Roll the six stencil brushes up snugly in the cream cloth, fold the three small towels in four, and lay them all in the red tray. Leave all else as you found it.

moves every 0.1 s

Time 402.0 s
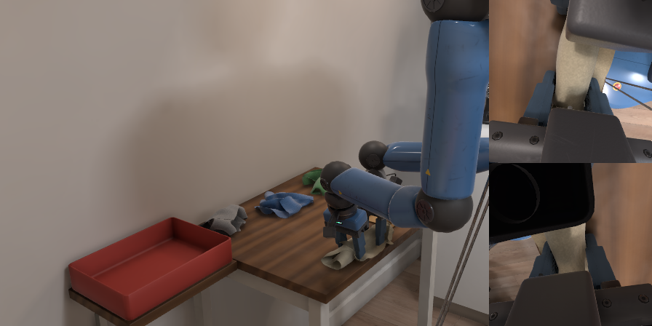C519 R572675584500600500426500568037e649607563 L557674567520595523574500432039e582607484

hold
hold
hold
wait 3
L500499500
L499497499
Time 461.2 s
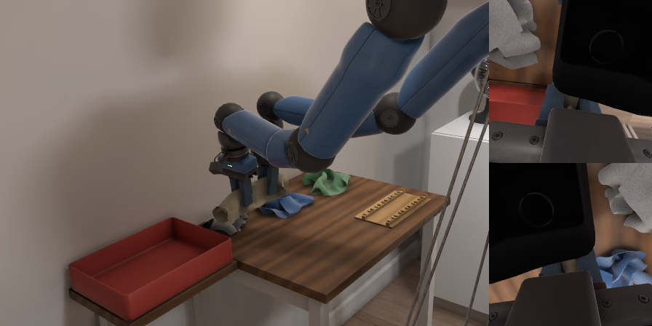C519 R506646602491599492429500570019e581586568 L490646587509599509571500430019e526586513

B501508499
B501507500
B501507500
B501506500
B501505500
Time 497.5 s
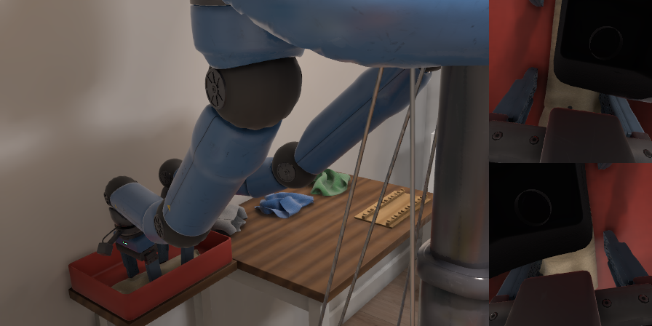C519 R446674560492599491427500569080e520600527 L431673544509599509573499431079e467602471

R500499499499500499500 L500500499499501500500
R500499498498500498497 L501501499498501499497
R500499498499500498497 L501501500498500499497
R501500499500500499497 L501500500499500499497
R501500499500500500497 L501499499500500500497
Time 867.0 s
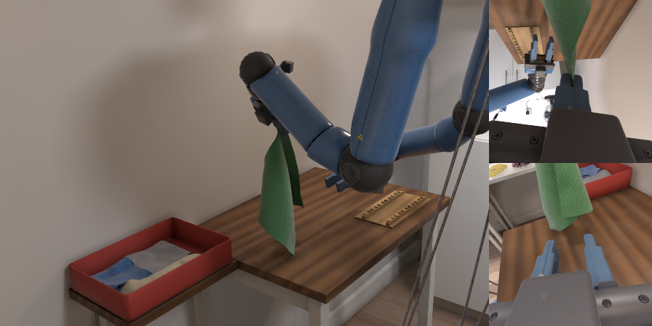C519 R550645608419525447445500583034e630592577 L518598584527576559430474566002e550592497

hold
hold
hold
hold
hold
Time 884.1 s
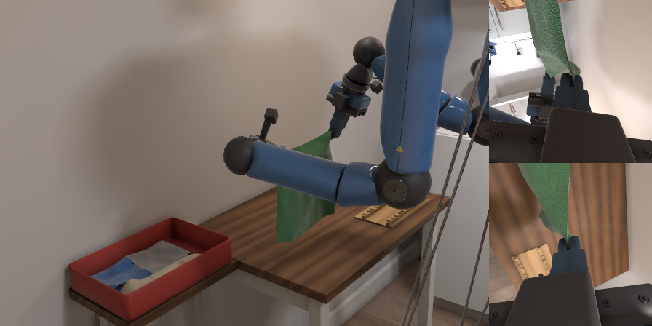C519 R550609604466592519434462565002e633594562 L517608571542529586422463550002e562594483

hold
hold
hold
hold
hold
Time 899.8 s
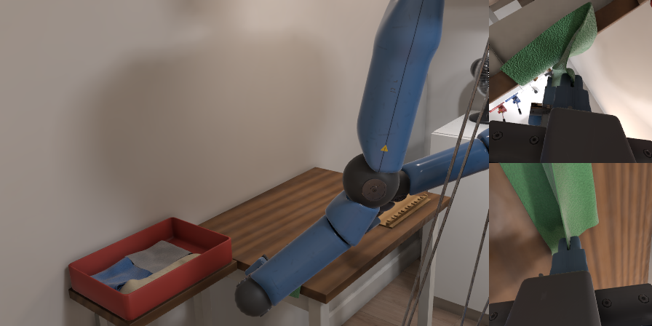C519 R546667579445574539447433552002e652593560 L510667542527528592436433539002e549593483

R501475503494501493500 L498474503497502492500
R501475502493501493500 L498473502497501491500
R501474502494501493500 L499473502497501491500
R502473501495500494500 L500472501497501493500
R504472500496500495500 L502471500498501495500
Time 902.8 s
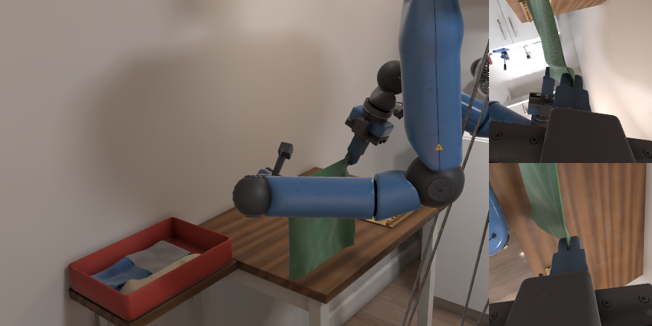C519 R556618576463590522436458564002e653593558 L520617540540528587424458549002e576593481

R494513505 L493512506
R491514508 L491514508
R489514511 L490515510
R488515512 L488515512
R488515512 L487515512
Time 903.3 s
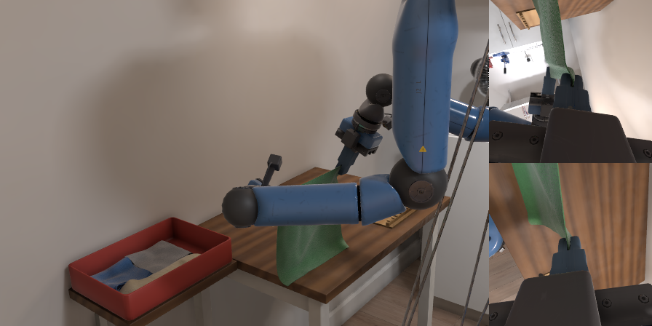C519 R551626582463590522435458564002e649593558 L514625546541529587424458550002e569594481

R488515512 L487515512
R488515512 L488515512
R488515512 L488515511
R489513511 L488514510
R490512510 L489513510
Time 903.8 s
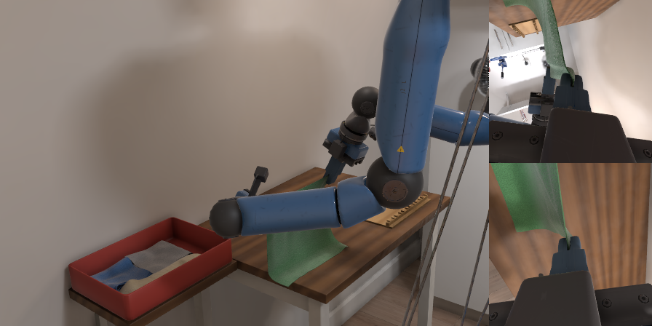C519 R544634588463590522436458564002e643594558 L508633552541528587424458550002e559594483

R491513509 L491513510
R490513509 L491513509
R491512510 L490513509
R491512509 L490513509
R490512509 L490513509
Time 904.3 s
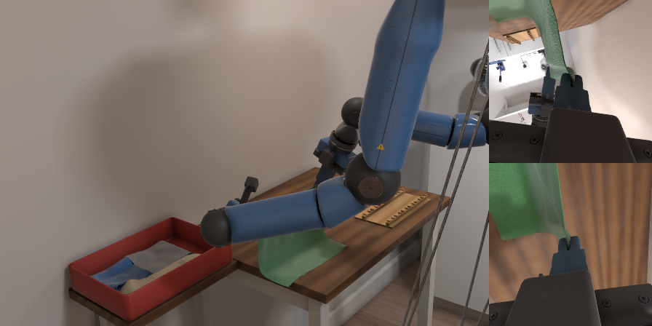C519 R539641593463590522436458564002e638594559 L503641558541528587424458550002e550593486

R491512509 L490512509
R491512509 L491512509
R492511508 L492511508
R495506505 L495507505
hold
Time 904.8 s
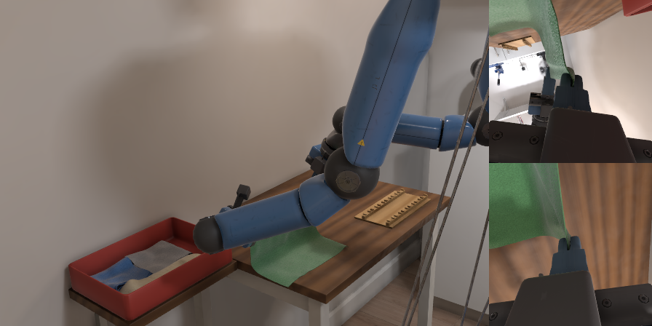C519 R535647597463590522436458564002e633594561 L499646561541529587424458550002e542591489

R501500500
hold
hold
hold
hold
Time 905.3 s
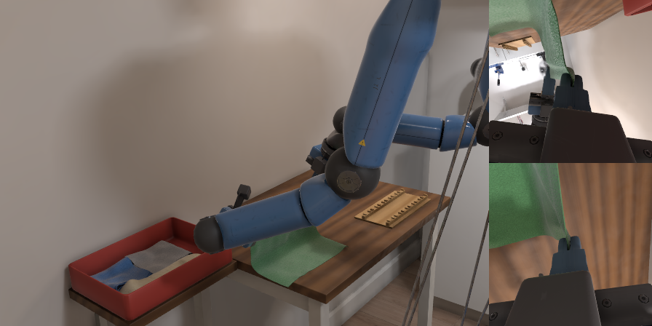C519 R535647597463590522436458564002e633594561 L499646561541529587424458550002e542591489

hold
hold
hold
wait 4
R505502495502499502500 L504502494502500501500
R510504489503499503500 L509504489503499503500
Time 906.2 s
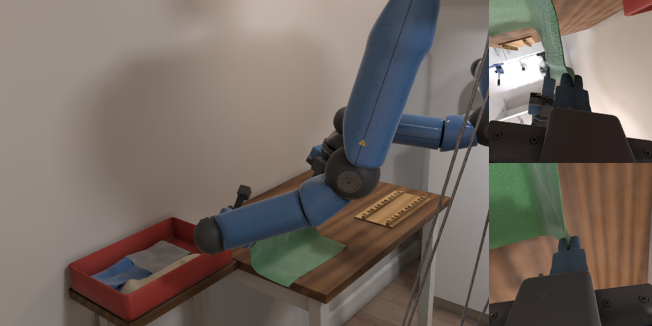C519 R536647596462590523436457563002e635594560 L499647561540528587424457549002e542591489

R512505487504500504500 L512505487503499505500
R511506488504500504500 L512505487503500505500
R510508489504500504500 L510506489503500504500
R508508491503500504500 L508508491503500504500
R507509491503500503500 L507509491502500504500
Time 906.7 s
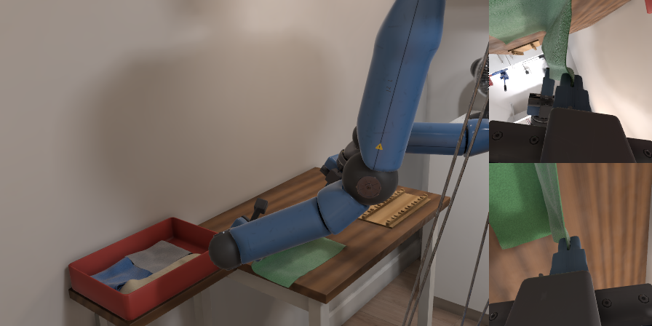C519 R541650590456585529439448560002e645594558 L505649555537526589428448546002e549593486

R508509491503500503500 L507510491502500504500
R508509491503500503500 L508510491502500504500
R508510492503500503500 L508510491502500504500
R508510492503500503500 L507510491501499505500
R507510492503500504500 L507510492501499505500
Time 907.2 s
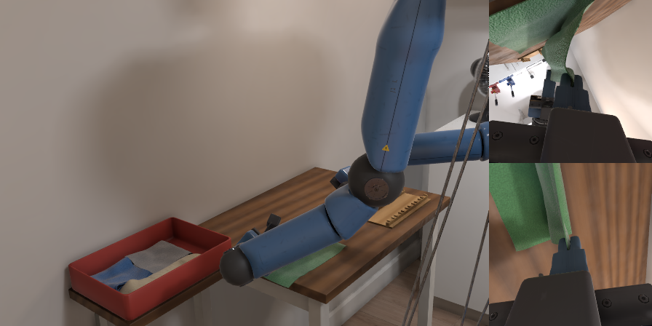C519 R545656586451581534442441557002e652593558 L509655550535525590432441543002e552593484

R506512493503500504500 L506512493502499505500
R507515493504499504500 L505515493502499505500
R506515493504500504500 L504516493502498505500
R506516494504500504500 L504517493501498505500
R506517494504500503500 L505517493501498505500
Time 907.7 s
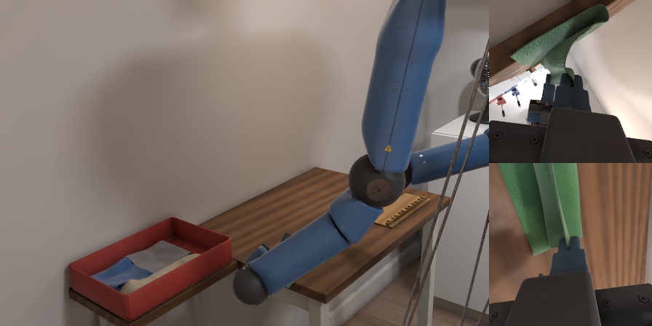C519 R548664582445573540447433552002e656592559 L512664545530525592437433539002e551593484

R505516494503500503500 L505516494501498505500
R503510497 L502510496501499503500
R502503499501500501500
hold
L500500500
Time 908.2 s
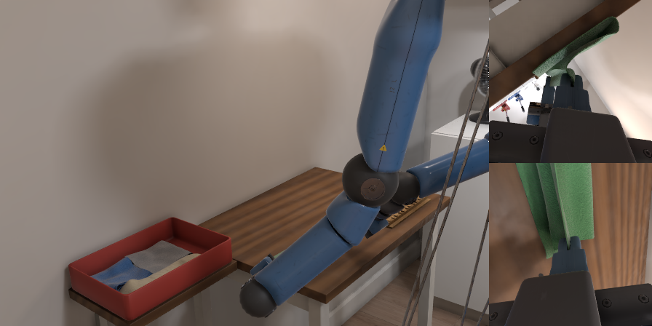C519 R550669580442570542449429549002e655592560 L513668544528525593439430537002e549593484

hold
hold
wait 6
R497495504498500499500 L497495502499500499500
R494489507497500497500 L494489505498500497500
R493487508496500496500 L493487507497500496500
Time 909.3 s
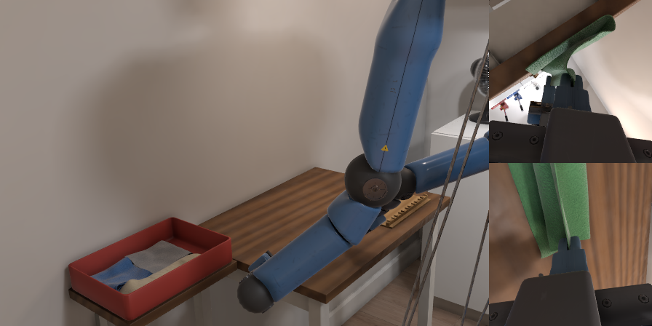C519 R549667581443572540448431551002e655593559 L513667545528526592438431538002e550593484

R493487508496501496500 L492486508498500496500
R493486508497501496500 L492486508498501496500
R492486509497500496500 L491487507498501496500
R491486510496500496500 L491486508498501495500
R491486510495500496500 L491485510497501494500
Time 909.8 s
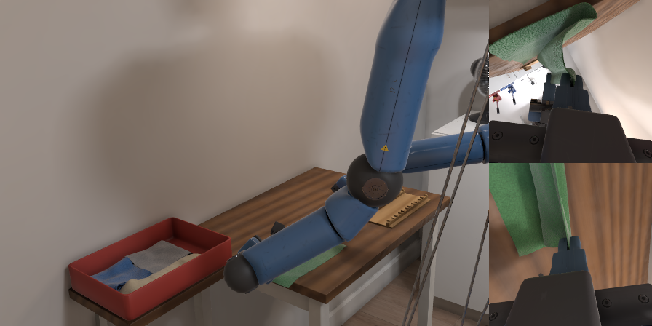C519 R544659586450580534443440556002e651593558 L508659550532527591433439542002e550593484

R490485511495500495500 L490485511497501494500
R490485512496500495500 L490485512498501494500
R489485512496500495500 L489485512498501493500
R490486511495501495500 L489485511497501493500
R489487512496501496500 L489486511497501495500
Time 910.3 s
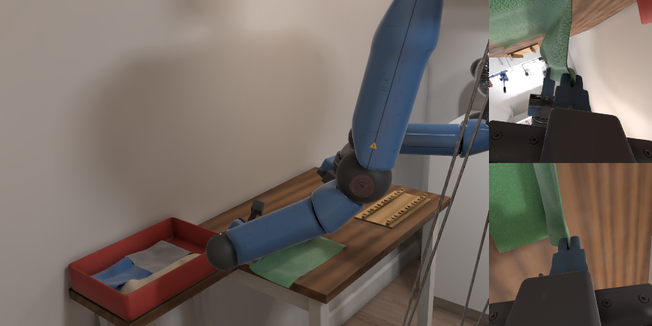C519 R539651592458587527438451561002e641594558 L502650556538528588427450547002e546592487

R489488512497500496500 L490488512498501496500
R489489512497500496500 L489489513498500496500
R489490512497500497500 L489490511498500496500
R493494507498500498500 L493494507
R498498502
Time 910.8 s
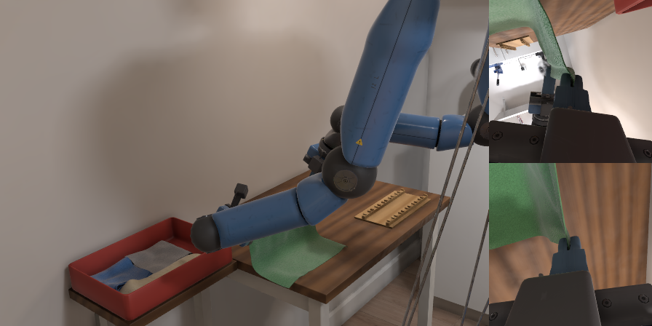C519 R533646598463590522436458564002e631594561 L497645562540528587424457549002e540591489

hold
hold
hold
hold
hold
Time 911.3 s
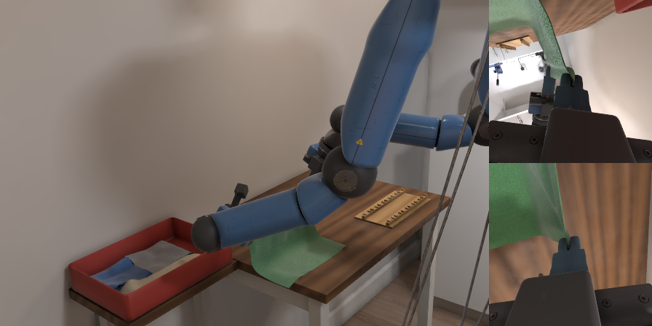C519 R533646598463590522436458564002e631594561 L497645562540528587424457549002e540591489

hold
hold
hold
hold
hold
hold
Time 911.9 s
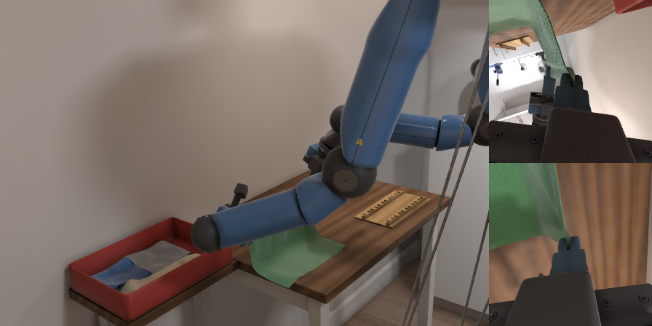C519 R533646598463590522436458564002e631594561 L497645562540528587424457549002e540591489

R503505497502500502500 L503505496501500502500
R506511493504500504500 L506511493502499504500
R508513491504500505500 L507513492503499505500
R508512491504500506500 L507513491503500505500
R508513491504500505500 L507513491503500505500
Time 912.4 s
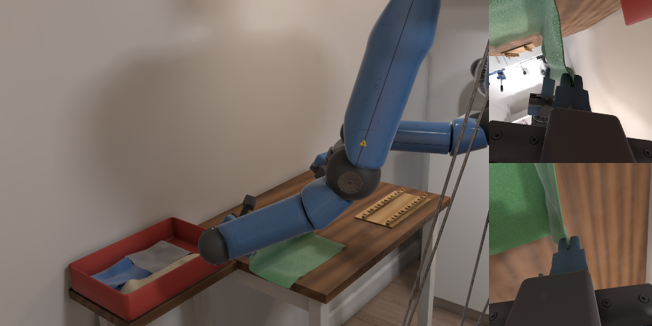C519 R536651595457586528439449561002e639594559 L500650559538527589427450546002e542591488

R507513491504499504500 L507513491502499505500
R507513492504500504500 L507513492502499506500
R507513492504500504500 L507513492502499506500
R507512492504500504500 L507513491502499505500
R507512492504500504500 L507512491502498505500
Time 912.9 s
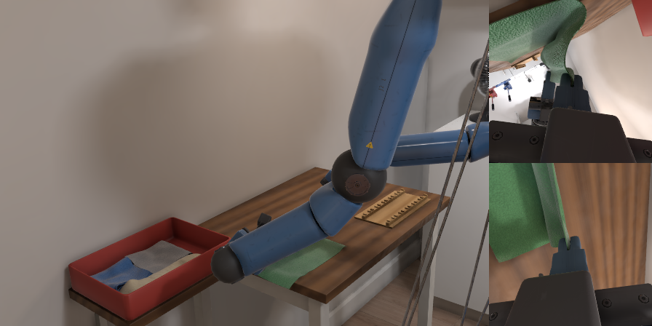C519 R539658591451580533443441557002e646594558 L503657554534527590431441543002e544592487

R507511492504500504500 L507512491502498506500
R508512492504500504500 L507512491502499506500
R508511492503500504500 L507511491501499504500
R508511492503500503500 L507511491501499503500
R508511492502500502500 L507511491501498503500
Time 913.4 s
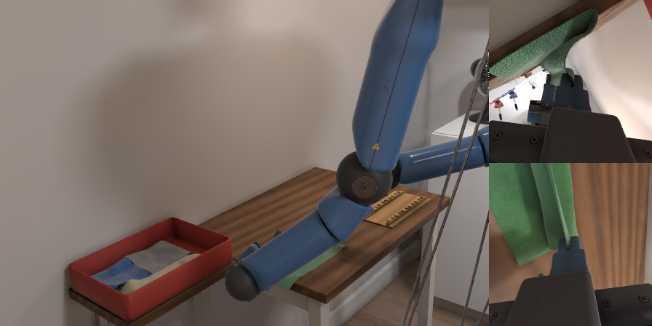C519 R544665586445574539448433552002e651593558 L508664549529526592436433539002e546592485

R508511492502500502500 L507511491500498503500
R508510492502500502500 L508510491500499503500
R509510492502500502500 L508510491501499504500
R509510492502500502500 L508510491501499504500
R508509493502500502500 L507509492500499503500
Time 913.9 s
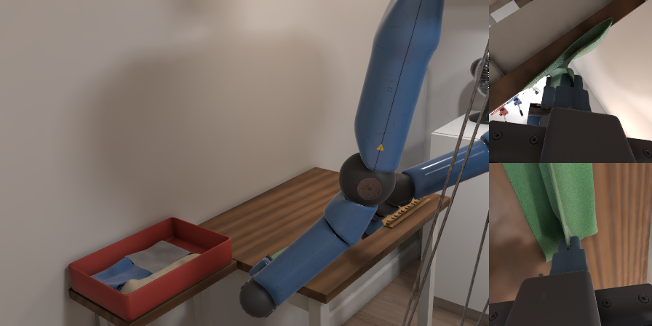C519 R548670581442570542450429550002e653593560 L512670545525526593439429536002e547592484

R505505496 L504506495
hold
L499500500500499500500
hold
hold
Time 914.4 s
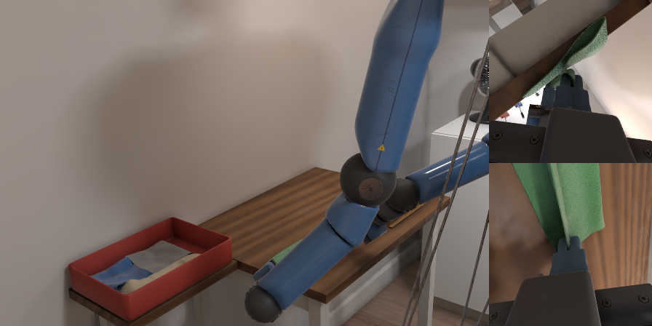C519 R549672580441569542451428549002e653593560 L513671543524526594440428535002e548592483

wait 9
L499499499
Re503505500 Le508507499
R501499500e505509501 Le515512498
Re507512501 Le518516498
Re507514501 Le519517498
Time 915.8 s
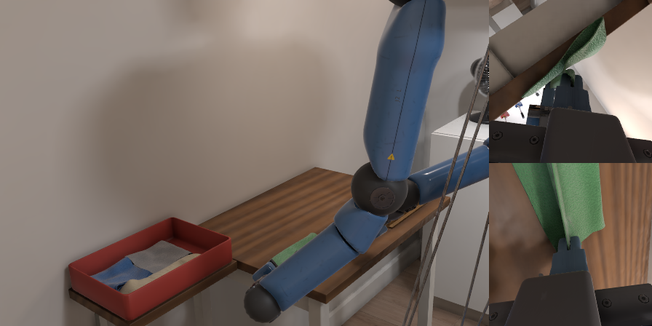C519 R549672580441569542451428549002e655596560 L513671543524526593440429536002e553597483

Re508516501 Le520519498
Re508518501 Le520521498
Re508519501 Le519521498
Re507519501 Le517521498
Re506519501 Le516520499
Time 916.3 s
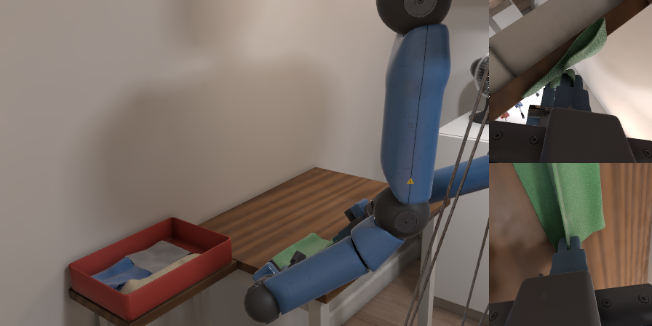C519 R549672580441569542451428549002e659606560 L513672543524527593440429536002e563608482

Re506518500 Le514519499
R500499501e505516500 Le511517499
Re503514500 Le509515499
Re503512500 L500500499e507513499
Re502509500 Le505510500
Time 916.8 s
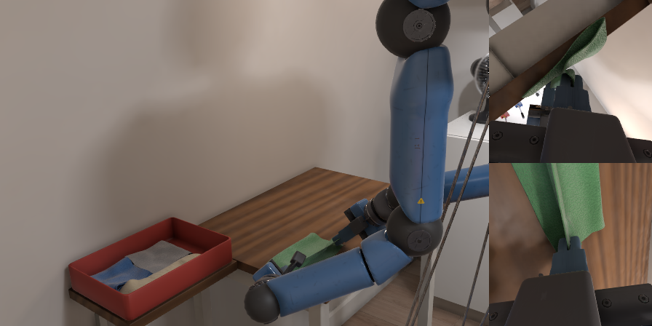C519 R549672580441569542451428549002e661614561 L513672543524526593440429536002e568617481

R501500500
hold
hold
hold
hold
L500499500502504499500
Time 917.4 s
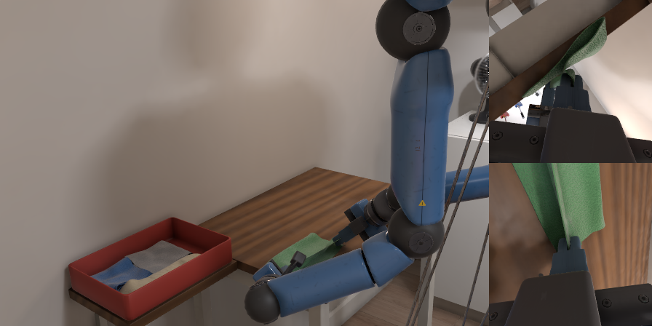C519 R549672580441569543451428549002e662615561 L513671543524526594440429535002e569618481

L501499501504507497500
L501499501504508496500
L502499500504508496500
L502498500504508496500
L502498501505508496500
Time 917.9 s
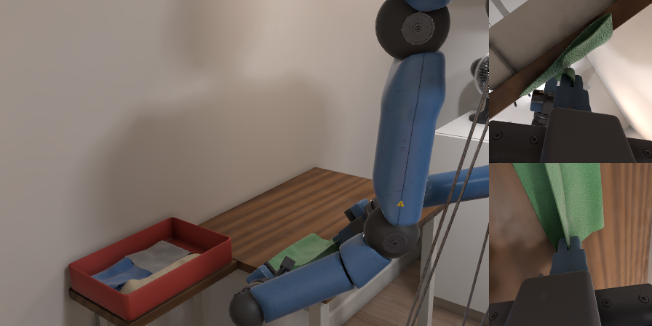C519 R549672580442569543451428549002e662615561 L514671543538517591440430538002e559618482

L502498501505509497500
L502498500504509497500
L501499500504508496500
L501499500504508496500
L502499500504508496500
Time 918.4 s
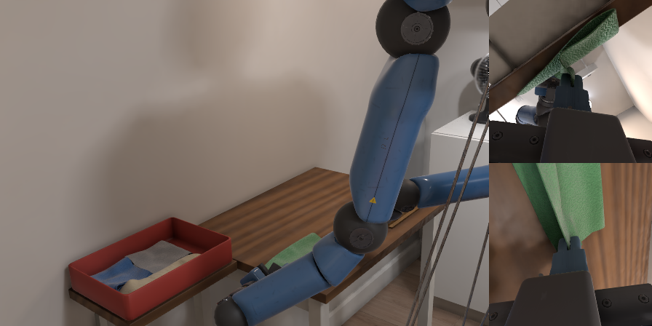C519 R549672580442569543451428549002e662615561 L515670544554505584441431542002e545616485

L502498500504508496500
L501499500503505498500
hold
hold
hold
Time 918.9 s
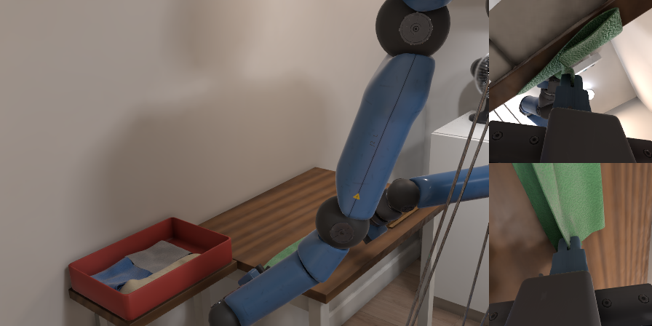C519 R549672580442569543451428549002e662615561 L515670544559500581442431543002e537614487

hold
hold
hold
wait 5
R501498501500499500500 L501499500
R502497503500498499500 L503498499499500501500
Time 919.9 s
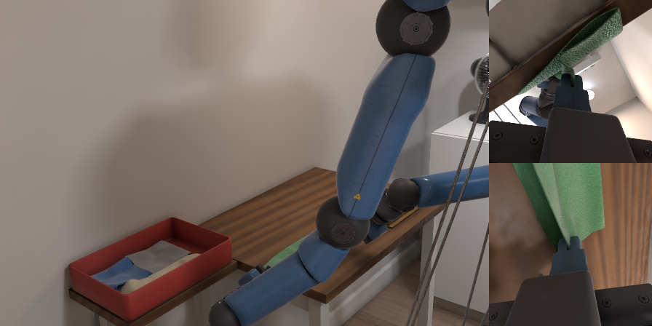C519 R549672580441569542451428549002e662615560 L515670544559501581442431543002e538614486

R503497503500498499500 L504498499499499502500
R503497503499498499500 L505498499
R503498502499498499500 L504498498499500501500
R502498502500498499500 L504499498499499501500
R501499502500497500500 L504500497500498501500
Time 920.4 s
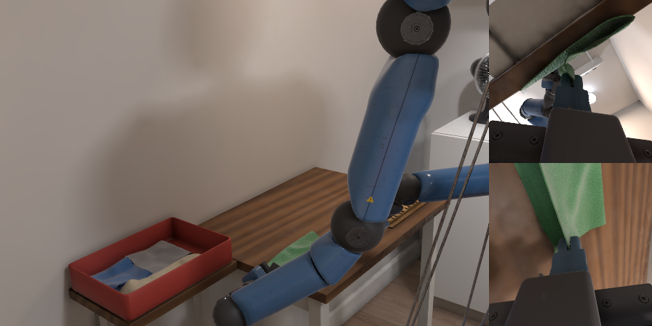C519 R551671581441571539447430548002e664615559 L518669543558504581443431544002e544616485

R500500501501496500500 L504501497501496502500
R499501501501495501500 L504501496501495502500
R498501501501495501500 L505501496501495501500
R498501501501495501500 L506502496501496501500
R498502501501496501500 L505502496501496501500
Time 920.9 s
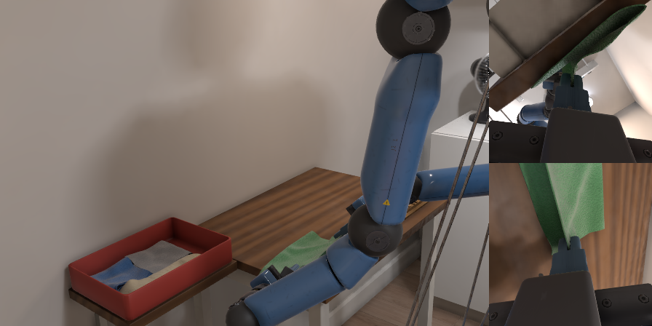C519 R550671582438570535444429542002e665614558 L520669541552504586442429539002e552617483

R499502501501498501500
hold
L500500500
R500499500
hold
hold
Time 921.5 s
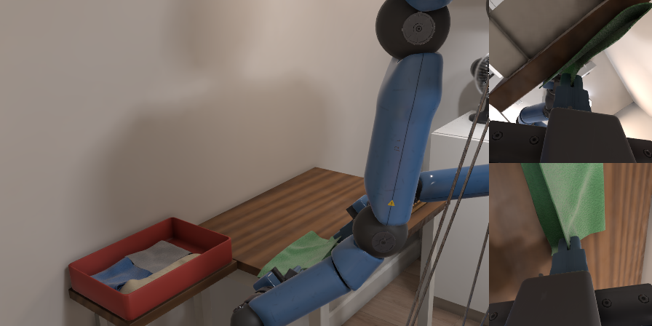C519 R550671582436569534444428540002e665614557 L521670540549504587441428536002e553617483

hold
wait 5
R500501499500499501500 L500501498501500501500
L499501497
R500501499 L498501497501499502500
R499501499500500501510 L498501497501499502510
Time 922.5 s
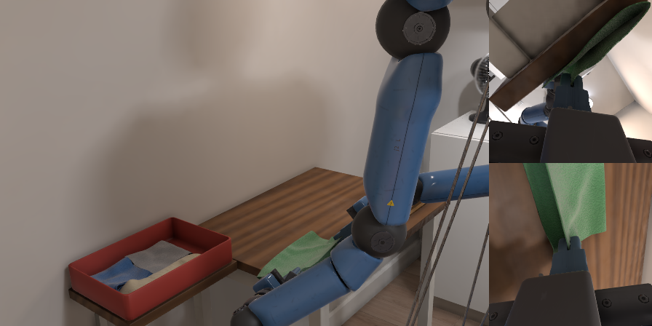C519 R550672582435568534444427540002e666614557 L520670539549503587442427535002e553617483

R498500500500500501506 L499500499500500501506
R498498501500500500510 L499498500500500500510
R498497501 L498497501
R498497501500500500512 L498497502500500500516
R498497502 L498497502
